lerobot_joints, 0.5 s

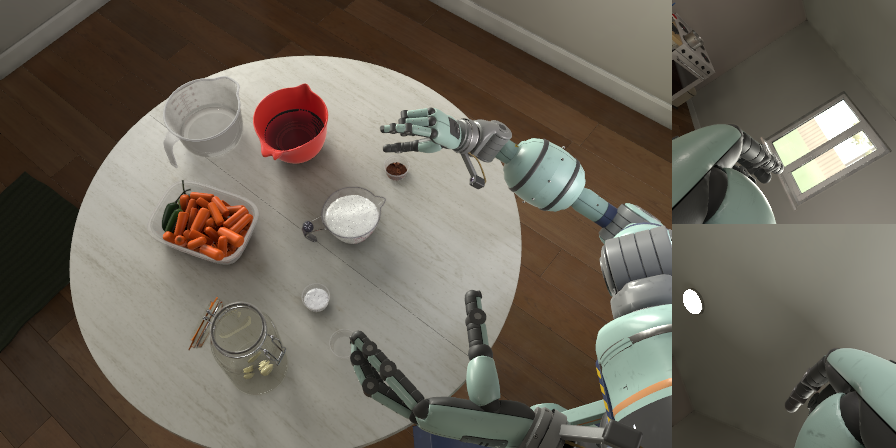R joints -27 29 53 110 -21 38 65, 394 -552 371, 100 0 -8, 7 24 97, 51, tips 15 2 124, 15 92 125, 6 44 74, -10 40 66. L joints 93 11 -38 130 35 -96 147, 404 -67 731, 31 -95 6, -95 -31 3, 96, tips 15 12 123, 21 -106 124, 4 -106 125, -13 -107 122. Torso joints 441. Camera 454 151 1324, 4 -49 -87, -100 3 -6
{"right_j1.pos": -26.8, "right_j2.pos": 29.4, "right_j3.pos": 52.5, "right_j4.pos": 110.3, "right_j5.pos": -21.2, "right_j6.pos": 38.1, "right_j7.pos": 64.7, "right_grip.pos": 53, "right_thumb_x.pos": 15.4, "right_thumb_y.pos": 1.5, "right_thumb_z.pos": 124.5, "right_index_x.pos": 15.3, "right_index_y.pos": 91.8, "right_index_z.pos": 125.1, "right_middle_x.pos": 6.1, "right_middle_y.pos": 43.8, "right_middle_z.pos": 74.4, "right_ring_x.pos": -10.2, "right_ring_y.pos": 40.1, "right_ring_z.pos": 66.1, "left_j1.pos": 92.8, "left_j2.pos": 11.0, "left_j3.pos": -37.8, "left_j4.pos": 130.0, "left_j5.pos": 35.0, "left_j6.pos": -96.4, "left_j7.pos": 147.2, "left_grip.pos": 100, "left_thumb_x.pos": 15.0, "left_thumb_y.pos": 12.0, "left_thumb_z.pos": 123.1, "left_index_x.pos": 21.1, "left_index_y.pos": -105.6, "left_index_z.pos": 124.2, "left_middle_x.pos": 4.0, "left_middle_y.pos": -106.2, "left_middle_z.pos": 125.3, "left_ring_x.pos": -12.6, "left_ring_y.pos": -106.9, "left_ring_z.pos": 121.5, "t1.pos": 441.5}

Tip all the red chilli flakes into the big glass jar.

{"right_j1.pos": -32.4, "right_j2.pos": 17.4, "right_j3.pos": 49.4, "right_j4.pos": 118.3, "right_j5.pos": -14.6, "right_j6.pos": 1.2, "right_j7.pos": 75.2, "right_grip.pos": 54, "right_thumb_x.pos": 15.3, "right_thumb_y.pos": 1.5, "right_thumb_z.pos": 124.4, "right_index_x.pos": 15.4, "right_index_y.pos": 91.9, "right_index_z.pos": 125.1, "right_middle_x.pos": 6.4, "right_middle_y.pos": 43.8, "right_middle_z.pos": 74.7, "right_ring_x.pos": -10.2, "right_ring_y.pos": 40.0, "right_ring_z.pos": 65.4, "left_j1.pos": 92.8, "left_j2.pos": 11.0, "left_j3.pos": -37.8, "left_j4.pos": 130.0, "left_j5.pos": 34.9, "left_j6.pos": -96.4, "left_j7.pos": 147.2, "left_grip.pos": 100, "left_thumb_x.pos": 15.0, "left_thumb_y.pos": 12.0, "left_thumb_z.pos": 123.1, "left_index_x.pos": 21.1, "left_index_y.pos": -105.6, "left_index_z.pos": 124.2, "left_middle_x.pos": 4.0, "left_middle_y.pos": -106.2, "left_middle_z.pos": 125.3, "left_ring_x.pos": -12.6, "left_ring_y.pos": -106.9, "left_ring_z.pos": 121.5, "t1.pos": 441.4}
